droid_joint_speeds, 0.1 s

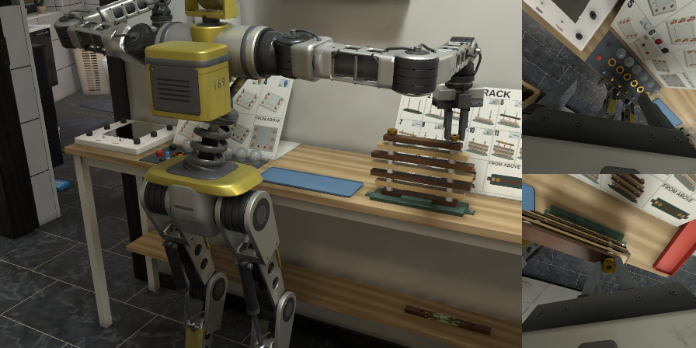R joints 99 104 -99 102 88 -91 145, 285 -543 204, -1 0 -100, 55 -83 0, 24. L joints 144 86 -125 120 -78 105 -118, 320 380 315, 0 0 -100, 48 -88 0, 110. Torso joints 450. Base. Camera -1188 -851 670, 80 47 -36, 50 -87 -4

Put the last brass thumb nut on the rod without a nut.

[-0.08, 0.00, 0.06, 0.00, 0.02, 0.02, 1.12, 0.82, 0.00, 0.00, 0.00, 0.00, 0.00, 0.00, 0.00, 0.00, 0.000, 0.000, 0.000, 0.00]
